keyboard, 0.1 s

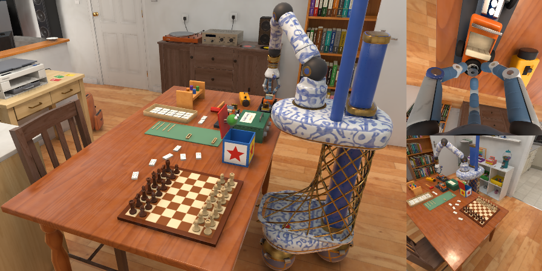R 421 654 1878, 0 100 1, -84 0 55, 31, tips 0 -23 147, 20 12 147, -20 12 147. Base. Camera 760, 0 46 89, 100 0 0

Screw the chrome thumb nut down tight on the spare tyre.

> a1 q12 x1
